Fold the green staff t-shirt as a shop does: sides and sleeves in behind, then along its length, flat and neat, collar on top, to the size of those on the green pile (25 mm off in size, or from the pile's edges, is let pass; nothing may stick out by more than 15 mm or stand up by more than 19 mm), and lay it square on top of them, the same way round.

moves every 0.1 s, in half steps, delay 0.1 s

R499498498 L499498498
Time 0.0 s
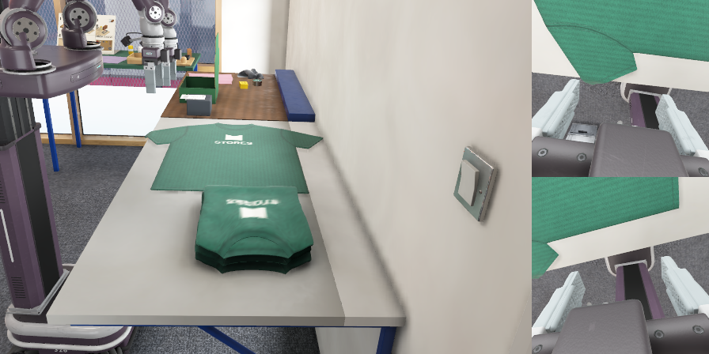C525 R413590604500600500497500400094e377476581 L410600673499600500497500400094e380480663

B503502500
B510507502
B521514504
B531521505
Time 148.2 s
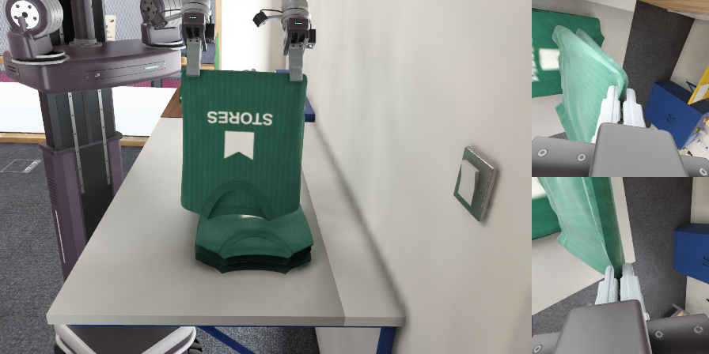C525 R458557502502583444503444417007e403464533 L516557504502583444503444417007e466473571

hold
hold
hold
hold
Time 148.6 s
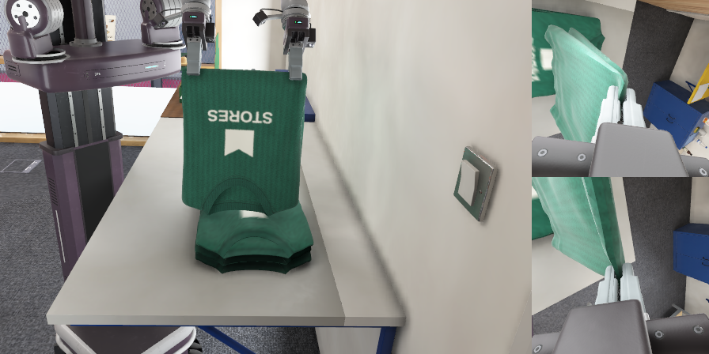C525 R458557503502583444503444417007e403465533 L516557505502583444503444417007e466474571

hold
hold
hold
hold
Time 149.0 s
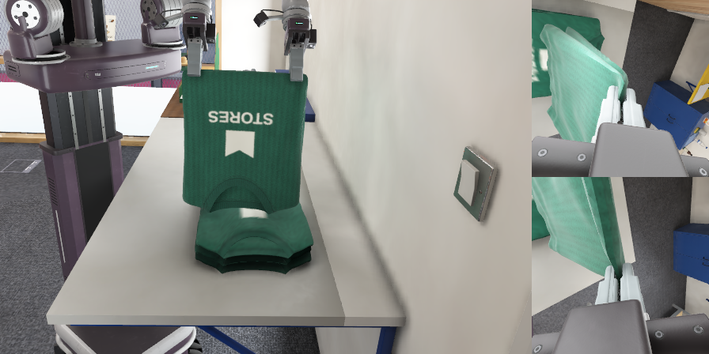C525 R458557503502583444503444417007e403465533 L516557505501583444503444417007e466474571

hold
L497498499
hold
hold
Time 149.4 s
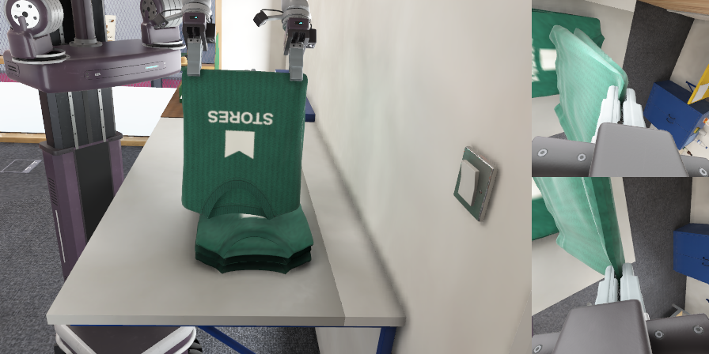C525 R458557503502583444503444417007e403465533 L516557505501583444503444417007e466474571

hold
hold
hold
hold
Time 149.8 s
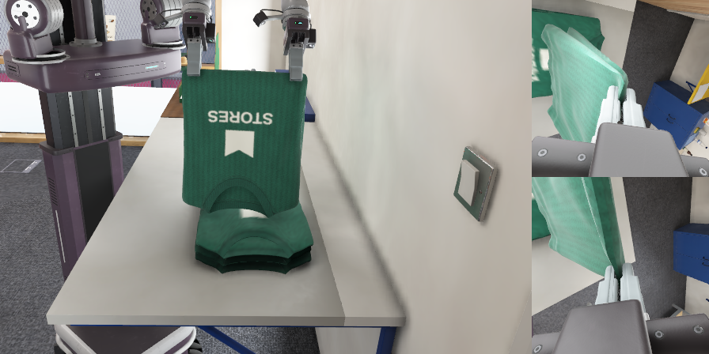C525 R458557503502583444503444417007e403465533 L516557505502583444503444417007e466474571

hold
hold
hold
hold
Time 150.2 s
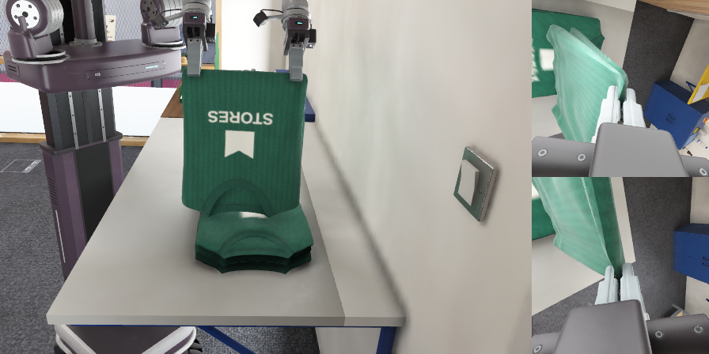C525 R458557503502583444503444417007e403465533 L516557505502583444503444417007e466474571

hold
hold
hold
hold
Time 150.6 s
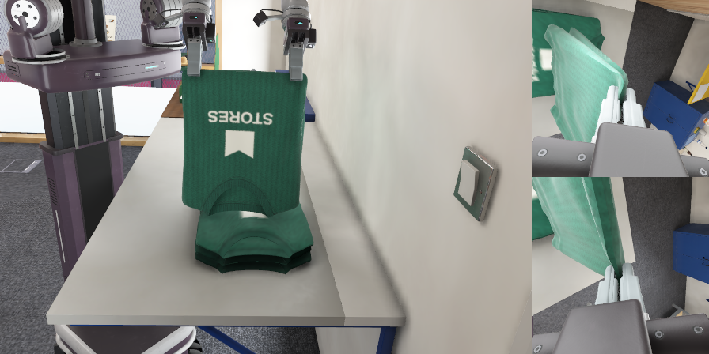C525 R458557503502583444503444417007e403465533 L516557505502583444503444417007e466474571

hold
hold
hold
hold
hold
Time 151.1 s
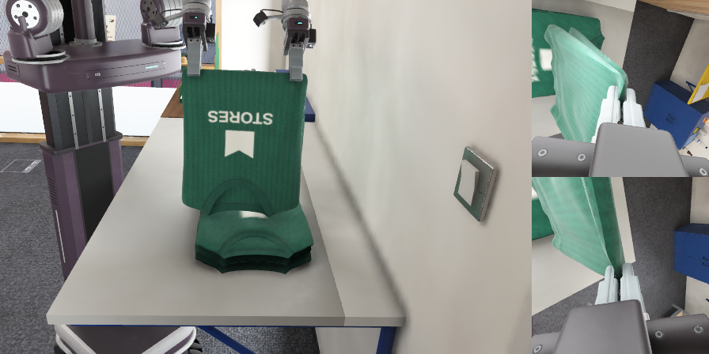C525 R458557503502583444503444417007e403465533 L516557505502583444503444417007e466474571

hold
hold
R499498494 L499498494
R500498485497500499500 L501498487497500499500
R501498478496500500500 L501498478496500500500
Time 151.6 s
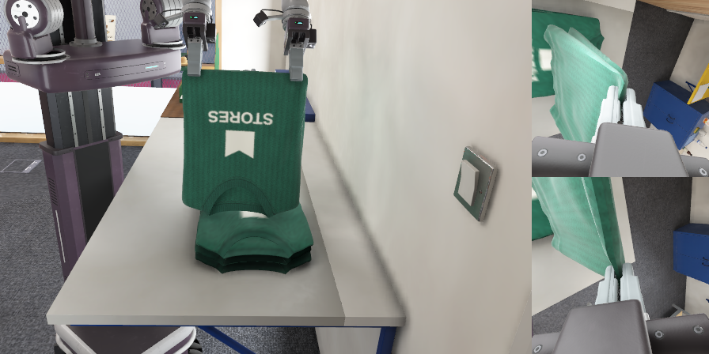C525 R458557501502583444502444417007e403465532 L516557503502583444503444417007e466474571

R501498473494500501500 L503498472494500501500
R503496468494500501500 L505496467493500499500
R505496461493500499500 L504496463493500499500
R505498456491500500500 L506496458491500500500
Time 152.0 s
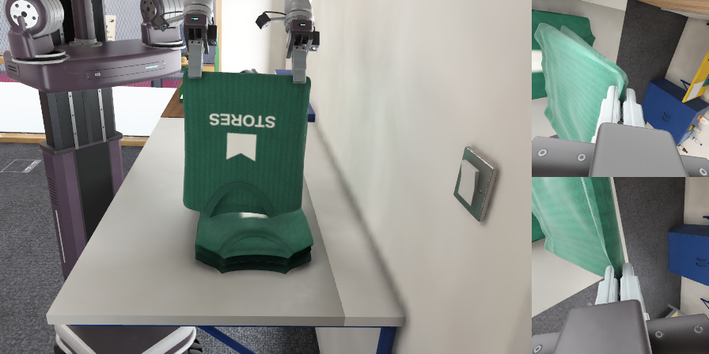C525 R460557495502580440503440420007e405466530 L518557497501580441503441420007e468477568

R506498454489500500500 L506498454491500500500
R509500450489500500500 L507498451490498498500
R508500448490500498500 L508500448488498499500
R508500448490500498500 L508500448488500499500
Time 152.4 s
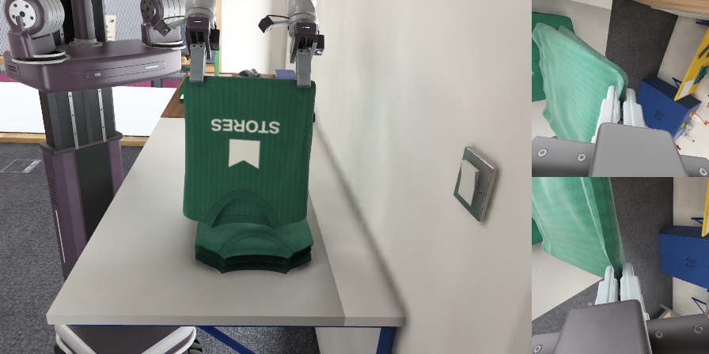C525 R462557483502576435502435424007e408468527 L520558485502576435503435424007e470483563

R506500449488500499500 L507500451490500498500
R507500451489500500500 L506500454491500500500
R506502454491500500500 L504500455489500500500
R504504455491500500500 L505504456490500498500
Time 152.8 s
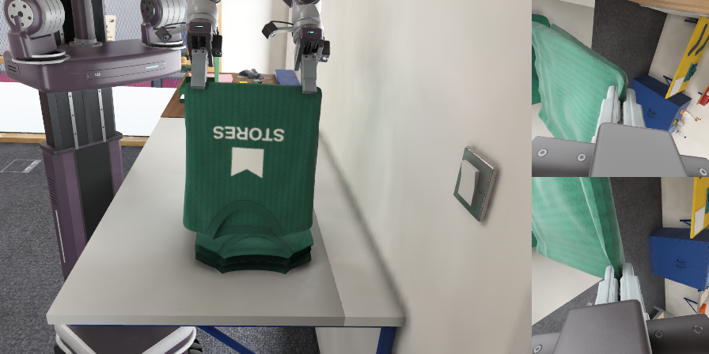C525 R464558474502572431502431428007e410471523 L522558476501573431503431428007e472489558

R503508457491498500500 L506508458490498498500
R503510462493498499500 L505510461491498500500
R504512465493500499500 L503512466493500499500
R503516468493500499500 L502516471493500499500
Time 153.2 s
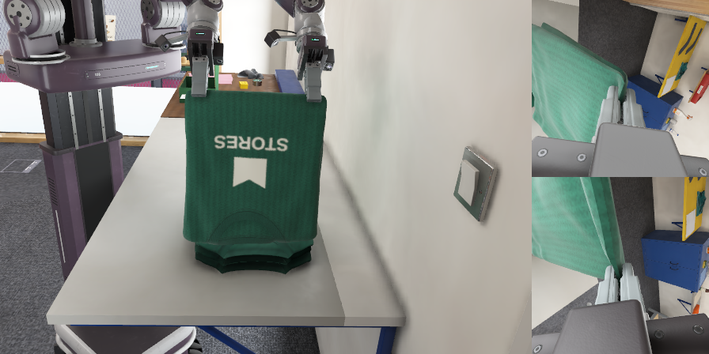C525 R465561465502569428503427431007e413474519 L523561468502569428503428431007e474496554

R502518471493500499500 L503516472
R502518475 L502516475496500500500
R501516478496500500500 L500516476496500500500
R500516480496500500500 L500514480493498499500
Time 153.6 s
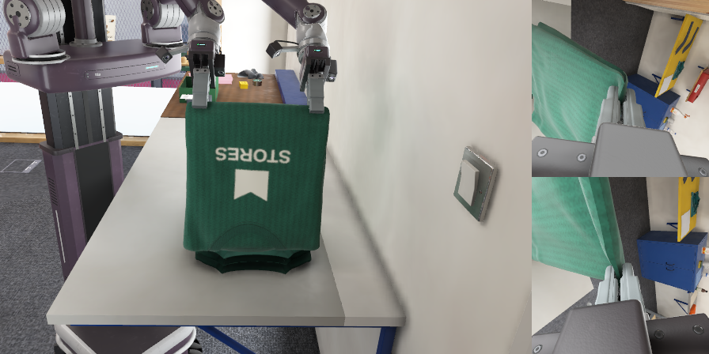C525 R467565459502566425502425434007e416478516 L524566461502567426503426433007e475504550

R499514483 L499514483
R498512486497500499500 L501512487
R499510487 L499512487497500499500
R500508489497500499500 L500508489
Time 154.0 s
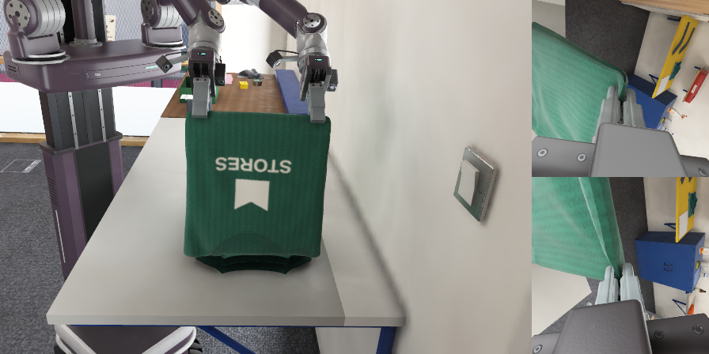C525 R467568456502565424502424435007e417481514 L525568458503565424503424435007e476509549

R499506492 L499506494497500499500
R498504496497500499500 L498502496
hold
hold
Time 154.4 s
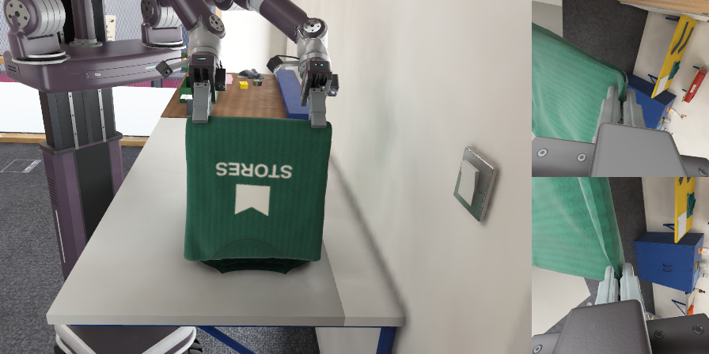C525 R467569455503564424502424436007e418483514 L525570457503565424503424435007e476511548

L497496503
hold
hold
L497498503
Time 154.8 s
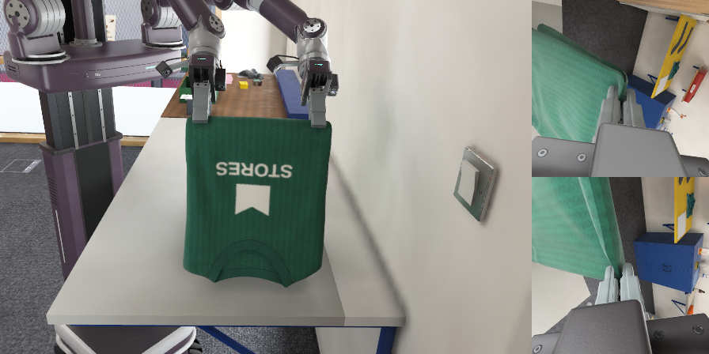C525 R467569455503564424502424436007e418483514 L525570457503565424503424435007e476511548

R496496502 L498496505
hold
hold
hold
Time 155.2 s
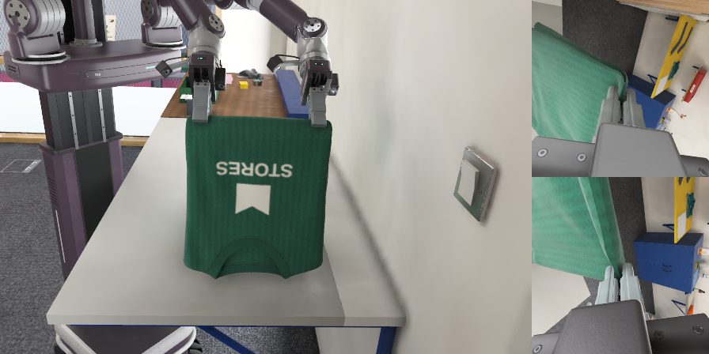C525 R467569455503564424502424436007e418482514 L525569457503565424503424435007e476511548

hold
L496498502
hold
hold
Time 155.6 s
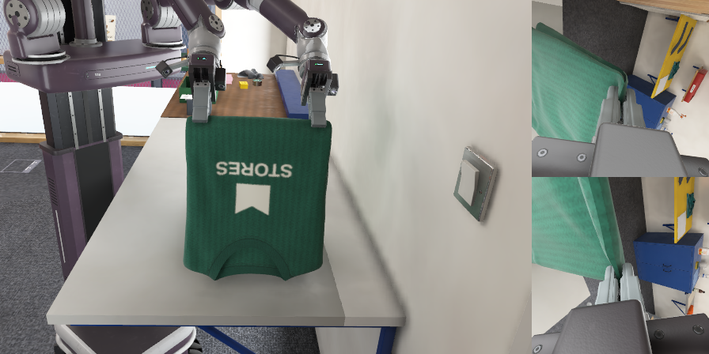C525 R467569455503564424502424436007e418482514 L525569457503565424503424435007e476511548

hold
hold
hold
hold
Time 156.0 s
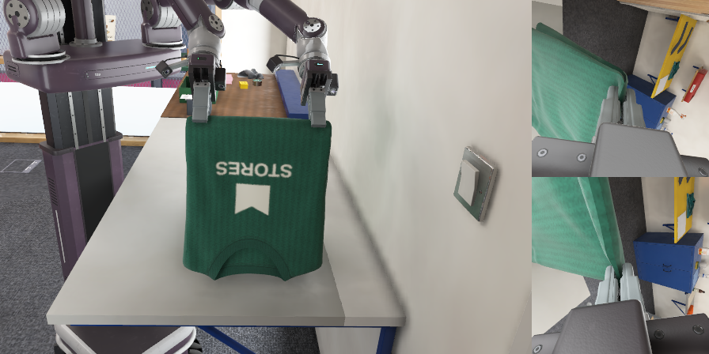C525 R467569455503564424502424436007e418482514 L525569457503565424503424435007e476511548

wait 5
R497506503 L497506503
R499516507 L498514505
R498524510 L498524510
R499528512 L497528514
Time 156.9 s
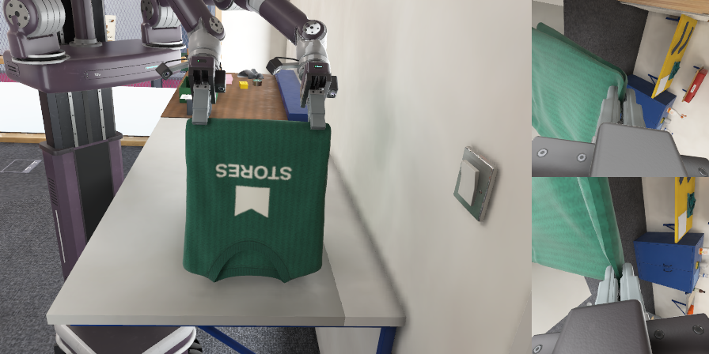C525 R467572456503564424502424436007e419484514 L525572458503565424503424435007e476512548

R497532519 L498530520
R497532528 L497532528
R495532537 L496532537500500500500
R496530545502498499500 L496528545
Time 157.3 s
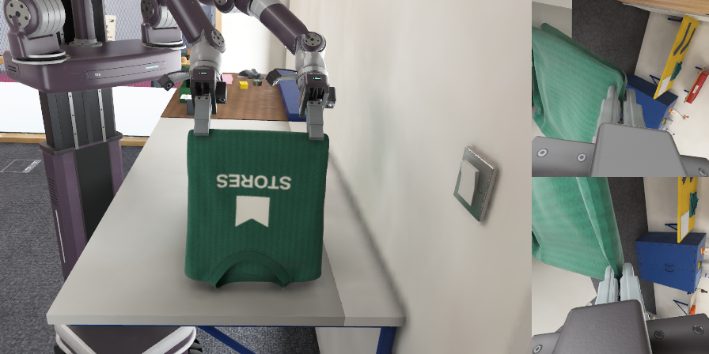C525 R467579460503564424502423436007e422489516 L525579462503565424503424435007e477512550

R496528552504498500500 L495526553503500501500
R495526554504500500500 L494526557504500500500
R494526555504502500500 L494526555504500500500
R495528553504500500500 L495528553504500500500
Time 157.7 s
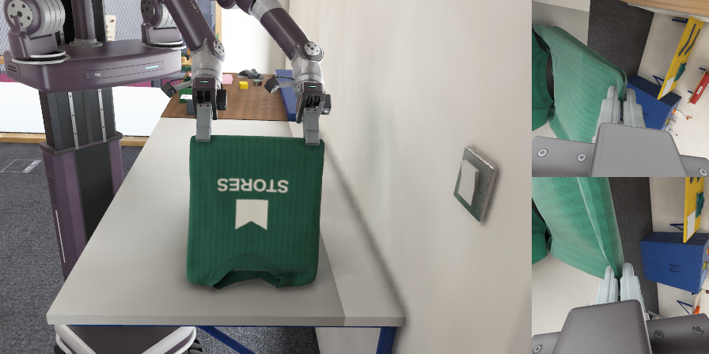C525 R467585471503566425502425434007e424491522 L524585473503566425503425434007e478510555

R494530551 L496528552504500500500
R496530550504500500500 L496528550504500500500
R496528550504500500500 L496528550504500500500
R495528548504500500500 L495528548
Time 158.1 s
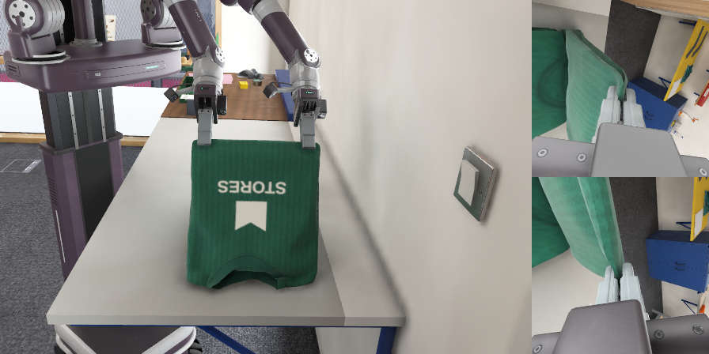C525 R466591481503568427502427432007e426494527 L523592484503568427503427432007e478509560

R495530548504500500500 L493530549504500500500
R495532548 L495530548
R497532547504500500500 L497532547504500500500
R495532548504500500500 L495532548504500500500
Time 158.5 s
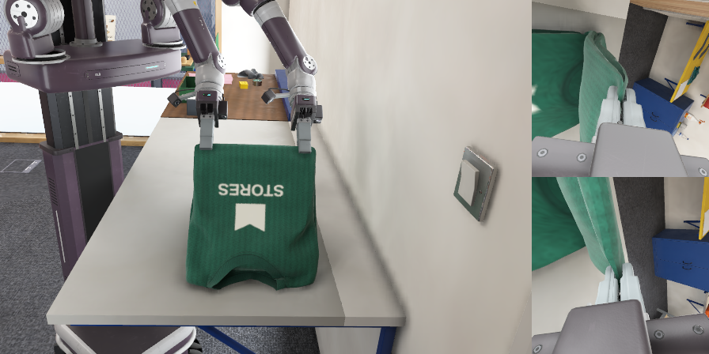C525 R465598492502570428502428430007e428499533 L523598494502570429503429430007e480510564

R496532545506500499500 L495532548504500500500
R494532546 L494532546504500500500
R494534546504500500500 L496532545506500499500
R496534545504498500500 L496532545
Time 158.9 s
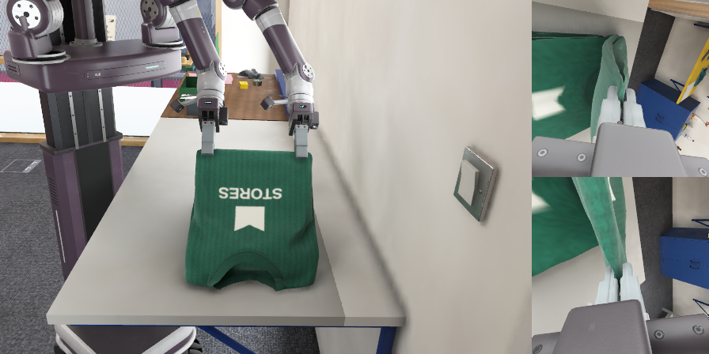C525 R465605501502572431502431428007e429504539 L522606504502572431503431428007e481512568

R495534544506498499500 L496534545504500500500
R495534544506500499500 L495534544504500500500
R495536544506500499500 L495534544506500499500
R493536544 L495536544
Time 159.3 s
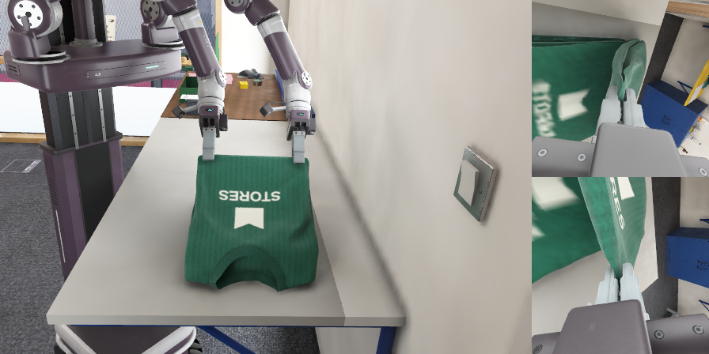C525 R465613511502575433503433426007e430510544 L522613513502575433503433426007e483516572

R495536544504500500500 L495536544504500500500
R497536543506500499500 L495536544506500499500
R497536543506500499500 L494536542
R495534539506500499500 L493534540504500500500
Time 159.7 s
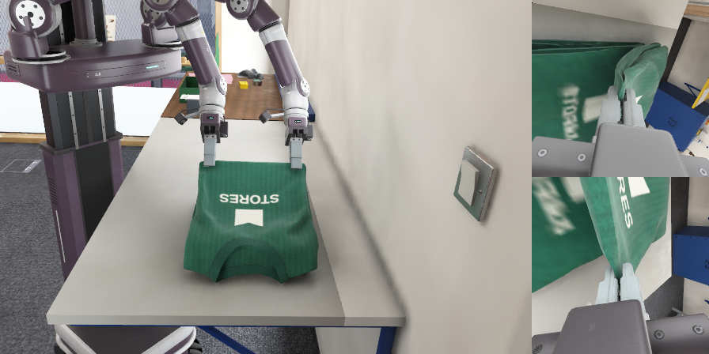C525 R464621520502577436503436423007e431516550 L521621522502577436503436423007e484520576

R495532537 L496530537504500500500
R495528533504500500500 L497526534505500498500
R496526530 L496526530
R496522526504498498500 L495522528504498500500
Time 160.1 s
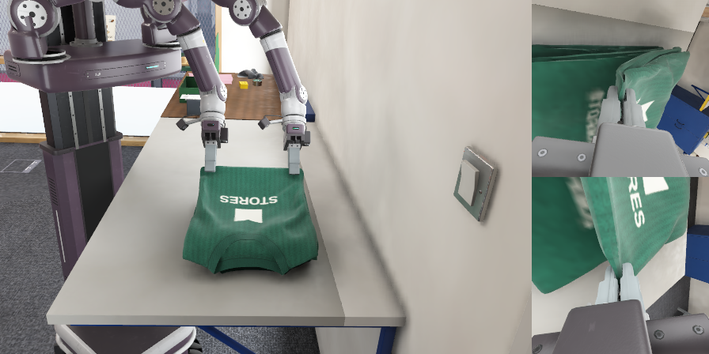C525 R464628527502578438502438422007e431522554 L521628530502579438503438421007e485524579

R495520524504498498500 L495518524
R496516521504500500500 L495514519
R496512517 L496512517502500499500
R497508512 L499508512
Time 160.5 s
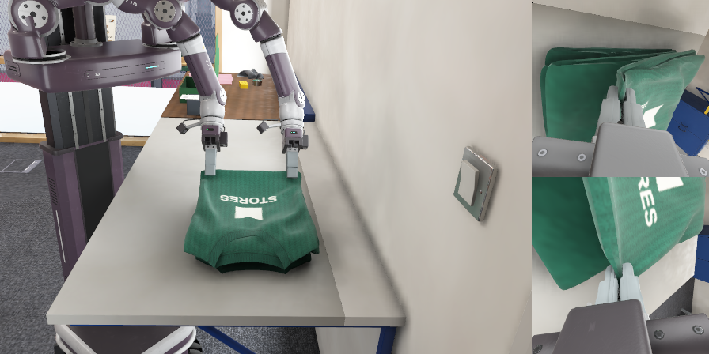C525 R464632532502580439503439421007e430526556 L520632535502580439504439421007e486527581

R496504506 L499504507502500499500
R499500503
hold
R497498499502500499500
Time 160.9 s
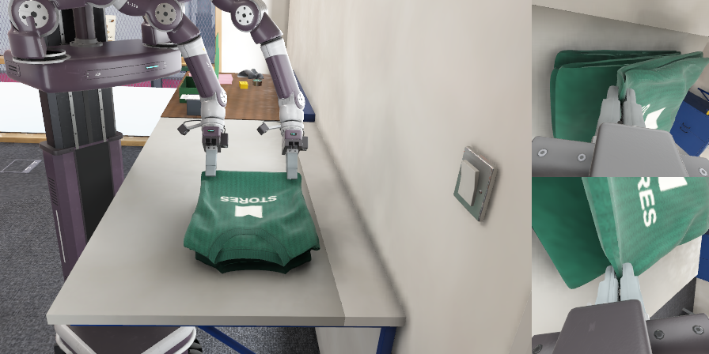C525 R464633533502580440503440420007e430527557 L521633536502580440503440420007e486527581

R496498500
hold
hold
hold
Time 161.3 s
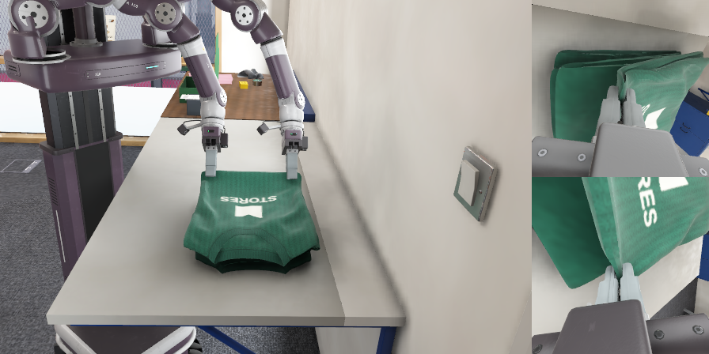C525 R463633533502580440503440420007e430526557 L521633536502580440504440420007e486527581

L497498499
L497498497
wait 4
R498500501 L497498503
R499500503500498500500 L499500507500498500500
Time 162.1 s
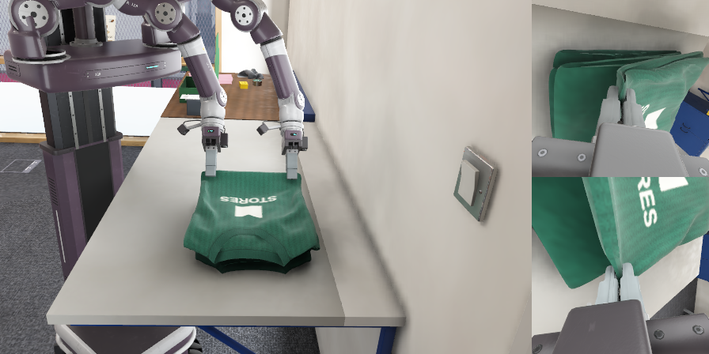C525 R463633533502580440503440420007e430526557 L520633536502580440503440420007e486527581

R500502504500496500500 L500500511500496500500
R501502506500494500500 L501502513502496499500
R501504508 L500504515502496499500
R500506509502496499500 L499506518502496499500
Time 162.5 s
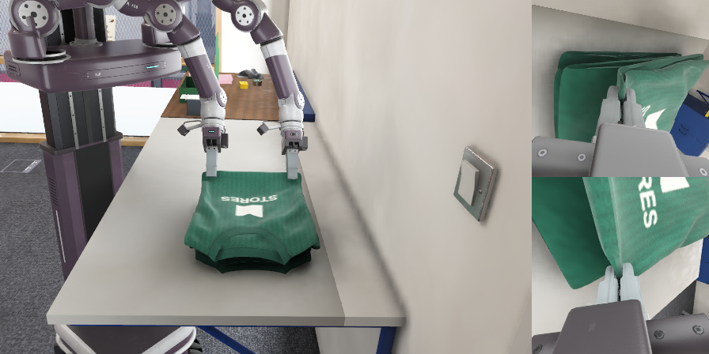C525 R464634534504580440505440420007e430527558 L521634538503580441505440420007e486527583

R500508509 L499506518
R500508509502498499500 L500506515502498499500
R498508510 L498508516
R497510512502500499500 L498510516
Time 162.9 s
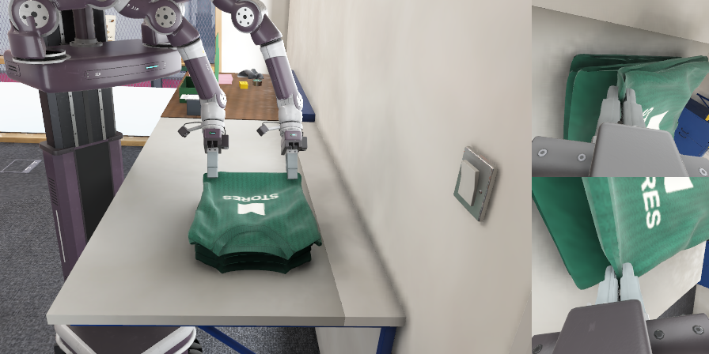C525 R465636536505580441506441420007e430529559 L521636541505581441507441420007e486529585

R497512514 L497510514503500501500
R497512514502500499500 L497510514
R495512513 L497512512
R494510511503500501500 L496512511502500499500
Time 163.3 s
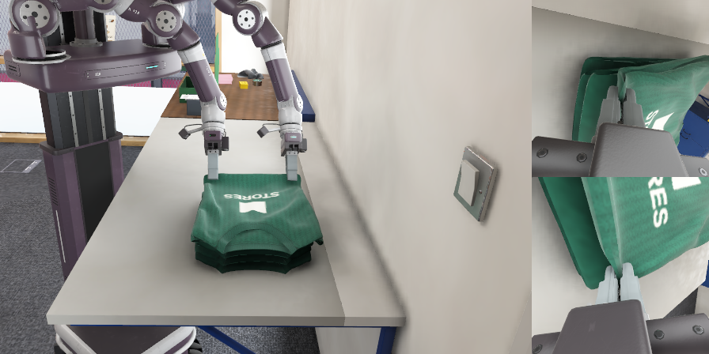C525 R464639540505581441506441419007e429532560 L521639544504581442507442419007e487531586

R496508511 L495508509
R497506508 L495506509
R497502503502498499500
hold
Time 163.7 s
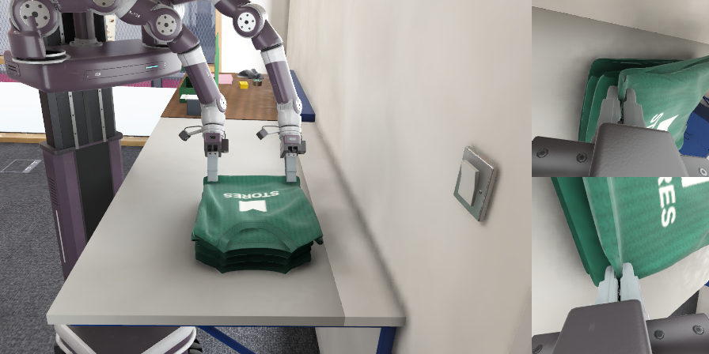C525 R464641541505581442506442419007e429534561 L521640546504581442507442419008e487532587

R498498501502500499500
hold
R496500502500500500523 L496500502503500501522
R496496502 L496498502
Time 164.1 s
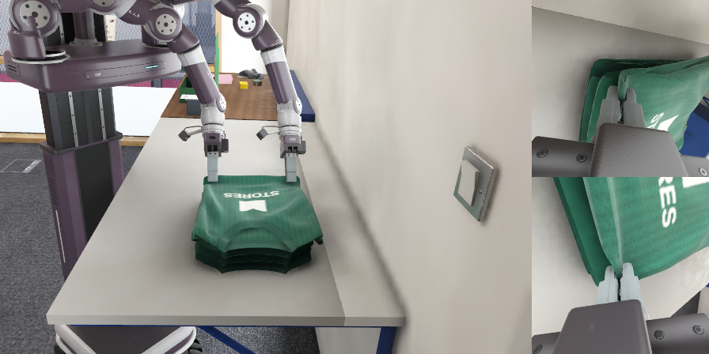C525 R464641541505582443506442419010e429533561 L521640546504581442507442419011e487532587

R495492502 L498494501
R495490502 L496490502
R493492503 L496490502
hold
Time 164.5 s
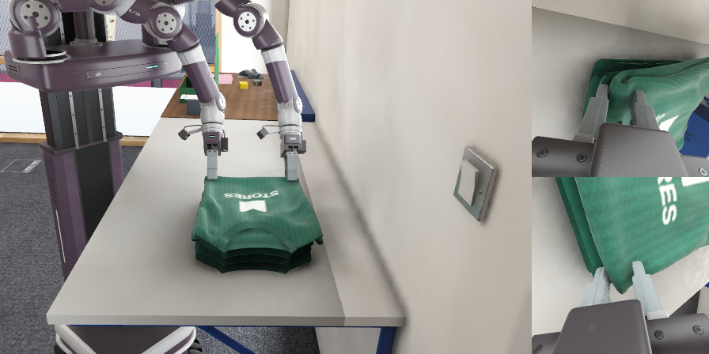C525 R464640542505582442507442419030e429532561 L521640546504582443507443418030e487531587

hold
R497494503 L497494503
R497492508 L498492510
R497488514 L496486517
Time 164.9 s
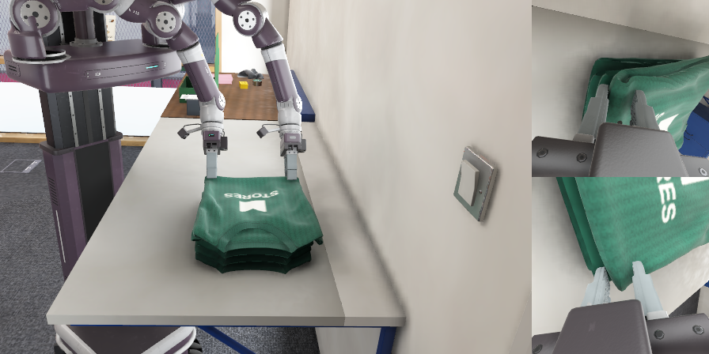C525 R463639542505582443507442419030e428531562 L521639547504582443507443418030e487530588

R497484519 L495484519
R496478521502500499500 L497478523502500499500
R494476522 L497476523
R496472521503500501500 L497472519504500500500
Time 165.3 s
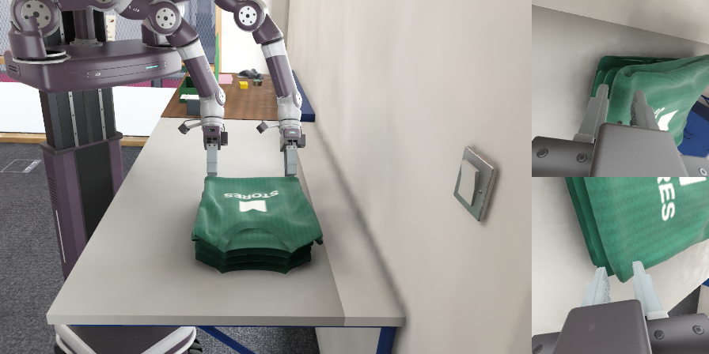C525 R463635547506582443506443418030e427528564 L521635551504582443507443418030e487526591

R497472519504502500500 L497470514504500500500
R498468516507502501500 L498468510506500499500
R496468515507502501500 L497466508507502501500
R496464515509502500500 L496464506510504502500
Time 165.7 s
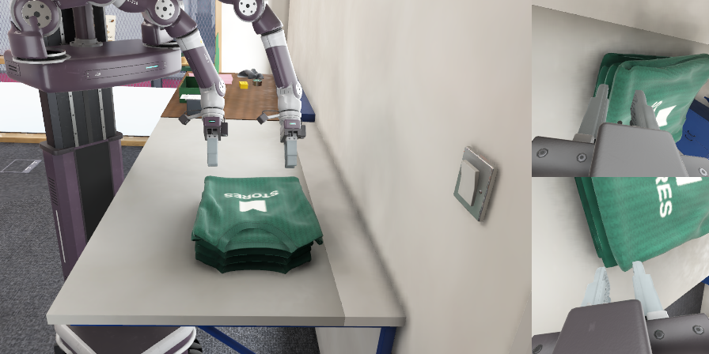C525 R463629550504584446506446416030e427521565 L521630554504584446507446416030e486518591

R496464515512504501500 L496464506512504501500
R499466512513504501500 L497466503513504501500
R497470508513504501500 L499470503513504499500
R495476504509504500500 L498476501511504500500
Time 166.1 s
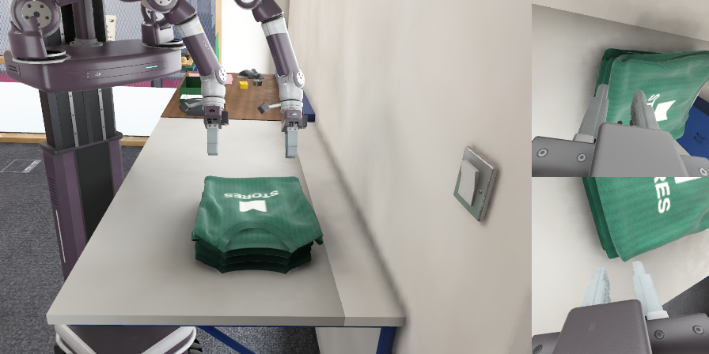C525 R463623553503588453504453412030e426513563 L521623556502588453505453412030e486510589

R497482503507504501500 L496480502507502501500
R499490503
hold
L497498499500502500500
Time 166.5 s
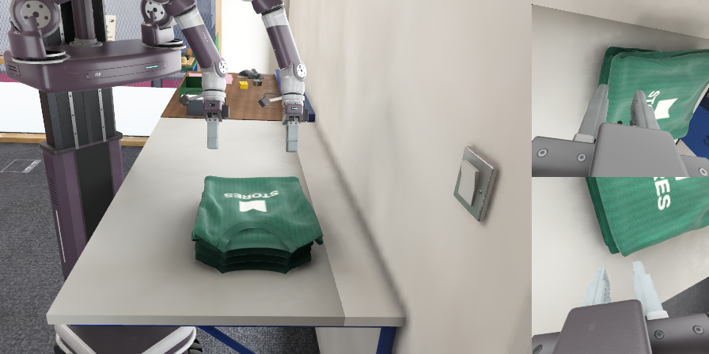C525 R463620554502590457503457410030e426510562 L521620556501590457504457410030e486507588

hold
hold
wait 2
R496498500
hold
